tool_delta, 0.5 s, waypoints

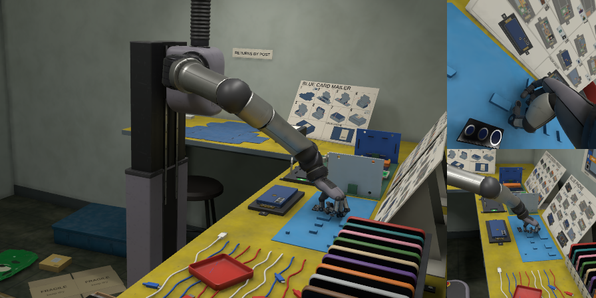R 331 513 1302, 0 100 0, 76 0 -66, 11, tips 14 23 91, 15 57 91, 5 37 62, -8 34 56. Base. Camera 515, 1 24 97, 100 -4 0

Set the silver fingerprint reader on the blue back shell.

R500500501500500500493t500505500i500494501m500500499r500500500 B500500500
